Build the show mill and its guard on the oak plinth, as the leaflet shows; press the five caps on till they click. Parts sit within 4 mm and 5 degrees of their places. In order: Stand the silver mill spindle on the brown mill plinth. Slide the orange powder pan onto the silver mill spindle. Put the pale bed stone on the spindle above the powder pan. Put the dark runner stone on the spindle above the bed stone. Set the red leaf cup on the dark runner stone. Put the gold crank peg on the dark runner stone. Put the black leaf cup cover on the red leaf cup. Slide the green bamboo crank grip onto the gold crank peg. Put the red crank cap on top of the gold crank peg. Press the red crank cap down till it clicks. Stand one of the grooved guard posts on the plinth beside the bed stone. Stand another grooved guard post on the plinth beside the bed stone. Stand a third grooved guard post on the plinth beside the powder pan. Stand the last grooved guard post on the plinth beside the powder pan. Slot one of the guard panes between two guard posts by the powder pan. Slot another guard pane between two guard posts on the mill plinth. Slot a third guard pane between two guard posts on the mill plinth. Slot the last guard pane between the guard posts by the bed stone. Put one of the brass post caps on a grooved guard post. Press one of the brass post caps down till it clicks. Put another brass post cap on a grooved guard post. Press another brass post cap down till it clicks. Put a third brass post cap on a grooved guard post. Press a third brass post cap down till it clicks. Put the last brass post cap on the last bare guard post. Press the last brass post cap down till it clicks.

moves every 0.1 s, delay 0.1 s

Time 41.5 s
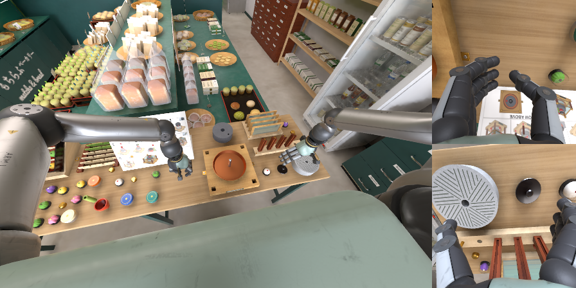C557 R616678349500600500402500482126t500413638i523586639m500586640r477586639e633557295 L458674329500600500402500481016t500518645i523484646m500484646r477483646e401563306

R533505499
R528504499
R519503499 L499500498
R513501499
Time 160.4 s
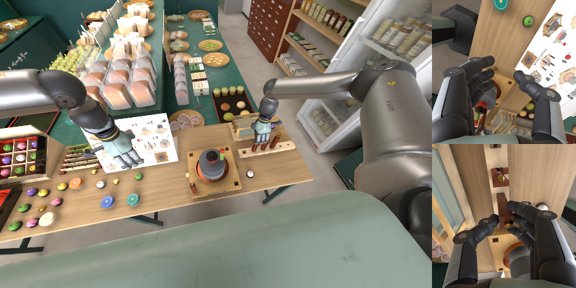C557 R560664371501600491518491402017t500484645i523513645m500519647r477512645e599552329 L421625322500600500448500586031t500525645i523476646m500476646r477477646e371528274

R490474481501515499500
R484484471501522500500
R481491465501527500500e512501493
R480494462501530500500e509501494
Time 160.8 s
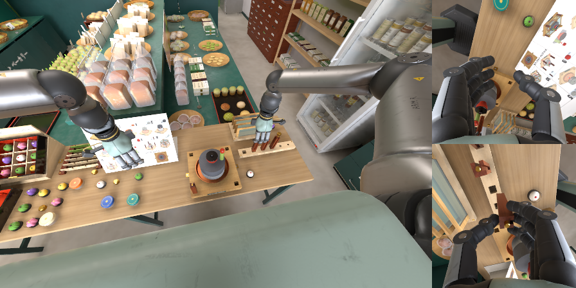C557 R555653364500600492497492400017t500484645i523513645m500519647r477512645e605548326 L421625322500600500448500586031t500525645i523476646m500476646r477477646e371528274

R479495461501531500500
R478496461500531500500
R479497462500531500500
R479499462500531501500
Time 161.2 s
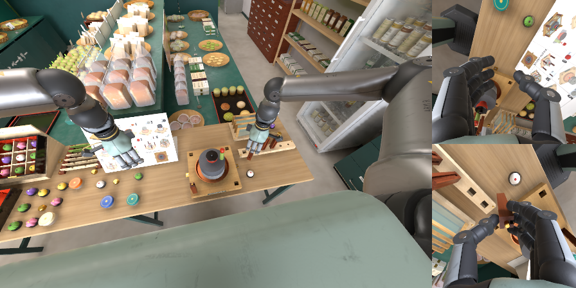C557 R546651348497600494454494412017t500484645i523513645m500519647r477512645e608548324 L421625322500600500448500586031t500525645i523476646m500476646r477477646e371527274

R479502462499531501500
R480504463499530501500e493507505
R481506465499529501500
R483509469499527501500
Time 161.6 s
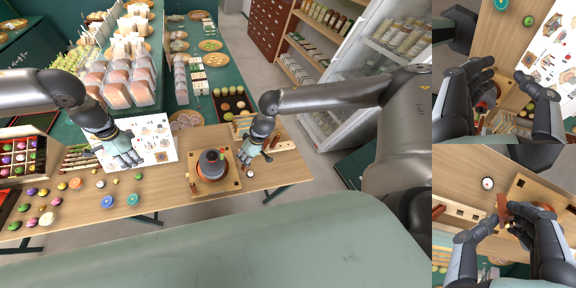C557 R537652332494600496419493442017t500484645i523513645m500519647r477512645e607552324 L421625322500600500448500586031t500525645i523476646m500476646r477477646e371528274

R487510475499523501500
R490509481499518501500
R493508486499513501500
R496505491500509501500
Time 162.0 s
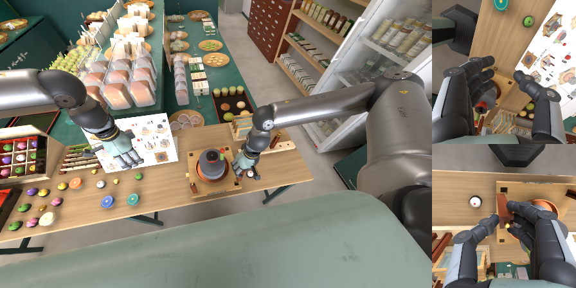C557 R531657321492600497404492473017t500484645i523513645m500519647r477512645e604557326 L421625322500600500448500586031t500525645i523476646m500476646r477477646e371528274

R499502495
R500500498
hold
hold
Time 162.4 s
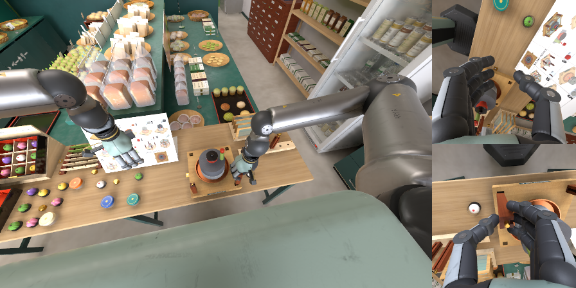C557 R529658319491600498402491481017t500484645i523513645m500519647r477512645e603559326 L421625322500600500448500586031t500525645i523476646m500476646r477477646e371528274

hold
R500502498500499500500
R500504498500498500500
R499505498500498500500
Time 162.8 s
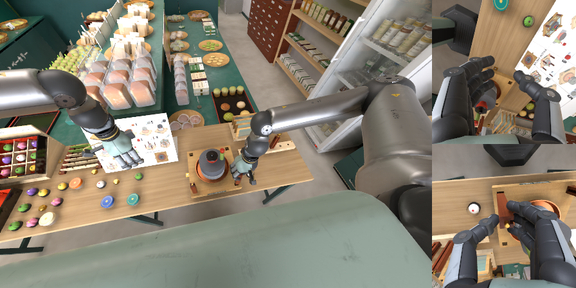C557 R529659318491600497402491480017t500484645i523513645m500519647r477512645e603559327 L421625322500600500448500586031t500525645i523476646m500476646r477477646e371528274

R499505498500498500500
R500504498
R500503499
R500503499
